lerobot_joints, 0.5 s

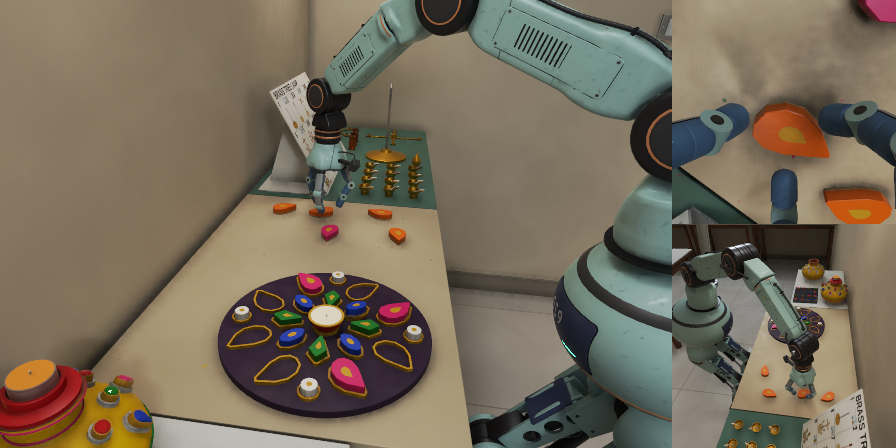R joints 37 55 67 8 51 -61, 481 -383 794, 0 1 -100, 94 33 1, 48, tips 0 -32 147, 28 16 147, -27 16 147. Torso joints 249. Base. Camera 350 611 1209, 10 -90 -43, -99 -12 3
{"j1.pos": 36.9, "j2.pos": 54.8, "j3.pos": 67.1, "j4.pos": 7.5, "j5.pos": 51.1, "j6.pos": -60.7, "grip.pos": 34, "thumb_x.pos": 0.0, "thumb_y.pos": -32.2, "thumb_z.pos": 146.7, "index_x.pos": 27.5, "index_y.pos": 16.0, "index_z.pos": 146.6, "middle_x.pos": -27.3, "middle_y.pos": 15.9, "middle_z.pos": 146.7, "t1.pos": 249.1, "forward.pos": 0.0, "left.pos": 0.0, "turn_left.pos": 0.0}

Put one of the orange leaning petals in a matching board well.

{"j1.pos": 36.8, "j2.pos": 56.1, "j3.pos": 66.7, "j4.pos": 7.6, "j5.pos": 50.2, "j6.pos": -61.2, "grip.pos": 33, "thumb_x.pos": 0.0, "thumb_y.pos": -31.4, "thumb_z.pos": 147.0, "index_x.pos": 27.5, "index_y.pos": 15.8, "index_z.pos": 146.5, "middle_x.pos": -27.4, "middle_y.pos": 15.2, "middle_z.pos": 146.6, "t1.pos": 249.1, "forward.pos": 0.1, "left.pos": -0.1, "turn_left.pos": 0.0}
